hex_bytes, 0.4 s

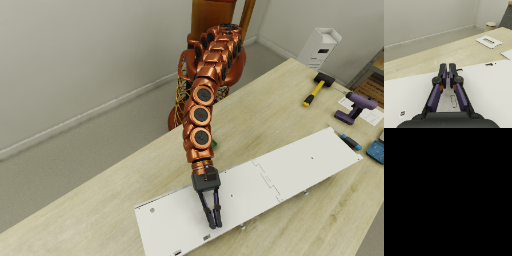R 92 535 82, 22 30 -93, -97 0 -23, 5. Camera 1475, 5 81 58, 100 -6 0

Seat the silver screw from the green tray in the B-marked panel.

7AE7FF831800800800FFF
